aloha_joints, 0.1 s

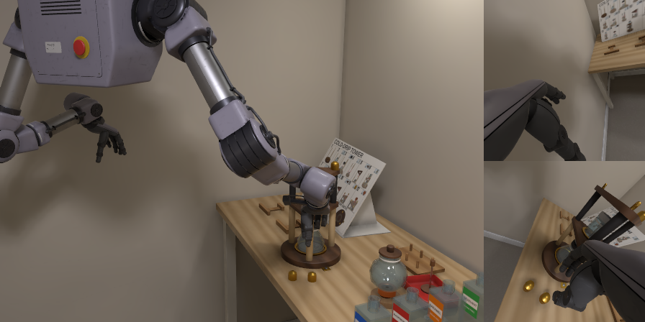R joints -25 38 96 57 -36 -32, 317 -439 136, -1 1 -100, 92 39 -1, 36, tips 15 21 124, 23 72 125, 5 72 126, -11 40 66, -27 37 59. L joints -27 14 133 7 -68 10, 333 306 291, 0 -1 -100, -100 0 0, 96, tips 15 12 123, 26 -105 124, 5 -106 125, -16 -106 122, -40 -102 103. Torso joints 777. Base. Camera -827 -835 706, 85 45 -27, 47 -88 -1
[-0.469, 0.248, 2.319, 0.124, -1.190, 0.178, 1.00, 0.015, 0.012, 0.123, 0.026, -0.105, 0.124, 0.005, -0.106, 0.125, -0.016, -0.106, 0.122, -0.040, -0.102, 0.103, -0.443, 0.671, 1.674, 0.999, -0.631, -0.554, 0.37, 0.015, 0.021, 0.124, 0.023, 0.072, 0.125, 0.005, 0.072, 0.126, -0.011, 0.040, 0.066, -0.027, 0.037, 0.059, 0.777, 0.000, 0.000, 0.000]

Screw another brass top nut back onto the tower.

[-0.469, 0.249, 2.319, 0.125, -1.189, 0.178, 1.00, 0.015, 0.012, 0.123, 0.026, -0.105, 0.124, 0.005, -0.106, 0.125, -0.016, -0.106, 0.122, -0.040, -0.102, 0.103, -0.368, 0.554, 1.541, 1.088, -0.690, -0.895, 0.38, 0.015, 0.021, 0.124, 0.023, 0.072, 0.125, 0.005, 0.072, 0.126, -0.012, 0.041, 0.065, -0.027, 0.037, 0.058, 0.777, 0.000, 0.000, 0.000]
